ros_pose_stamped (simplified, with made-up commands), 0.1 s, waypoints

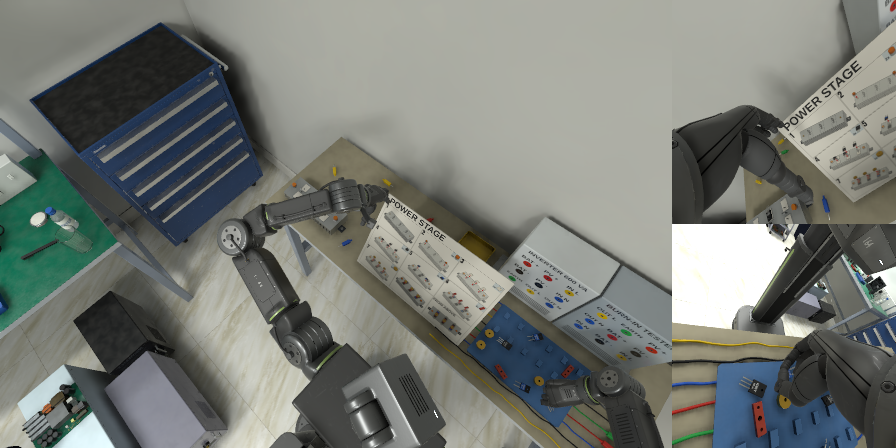R 437 -325 73, 10 -8 -99, -76 64 -13, 0, tips 14 37 91, 16 46 92, 5 36 58, -8 34 52, -18 33 47. L 448 330 312, 0 0 -100, -100 0 0, 81, tips 13 10 103, 18 -89 104, 3 -90 105, -11 -90 102, -24 -88 86. Base. Camera 44 5 1211, 30 37 -88, 70 -71 -7
right_pose: {position: {x: 0.4369, y: -0.3254, z: 0.0728}, orientation: {x: -0.421, y: 0.904, z: -0.060, w: 0.029}}
right_gripper: {position: 0.0000}
right_thumb: {thumb_x: 0.0144, thumb_y: 0.0370, thumb_z: 0.0905}
right_index: {index_x: 0.0155, index_y: 0.0459, index_z: 0.0922}
right_middle: {middle_x: 0.0053, middle_y: 0.0365, middle_z: 0.0579}
right_ring: {ring_x: -0.0081, ring_y: 0.0336, ring_z: 0.0519}
right_little: {little_x: -0.0181, little_y: 0.0330, little_z: 0.0471}
left_pose: {position: {x: 0.4484, y: 0.3302, z: 0.3125}, orientation: {x: 0.707, y: -0.707, z: -0.001, w: 0.001}}
left_gripper: {position: 0.0806}
left_thumb: {thumb_x: 0.0126, thumb_y: 0.0104, thumb_z: 0.1033}
left_index: {index_x: 0.0177, index_y: -0.0891, index_z: 0.1042}
left_middle: {middle_x: 0.0034, middle_y: -0.0895, middle_z: 0.1052}
left_ring: {ring_x: -0.0105, ring_y: -0.0901, ring_z: 0.1021}
left_little: {little_x: -0.0237, little_y: -0.0879, little_z: 0.0857}
base: {forward: 0.0000, left: 0.0000, turn_left: 0.000}

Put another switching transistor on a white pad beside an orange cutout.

right_pose: {position: {x: 0.4388, y: -0.3263, z: 0.0637}, orientation: {x: -0.421, y: 0.904, z: -0.060, w: 0.028}}
right_thumb: {thumb_x: 0.0143, thumb_y: 0.0331, thumb_z: 0.0905}
right_index: {index_x: 0.0155, index_y: 0.0489, index_z: 0.0912}
right_middle: {middle_x: 0.0053, middle_y: 0.0365, middle_z: 0.0596}
right_ring: {ring_x: -0.0082, ring_y: 0.0337, ring_z: 0.0523}
right_little: {little_x: -0.0171, little_y: 0.0329, little_z: 0.0480}
left_pose: {position: {x: 0.4482, y: 0.3301, z: 0.3126}, orientation: {x: 0.707, y: -0.707, z: 0.000, w: 0.001}}
base: {forward: 0.0002, left: -0.0005, turn_left: 0.000}
